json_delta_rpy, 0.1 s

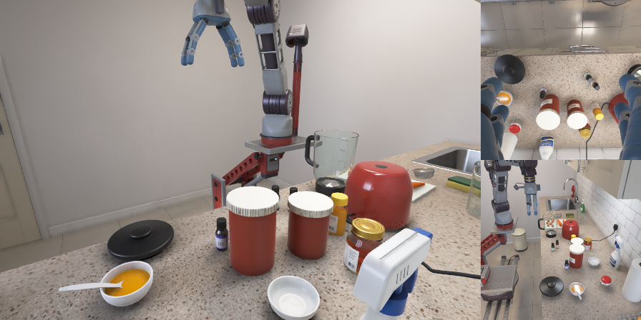R 551 -507 427, 0 0 -100, 0 100 0, 126, tips 18 -74 147, 18 74 147, -18 74 147, -18 -74 147. Base. Camera 1186 -825 366, -81 51 -29, 53 85 -1

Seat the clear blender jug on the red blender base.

{"base": {"forward": 0.0, "left": 8.4, "turn_left": 0.0}}
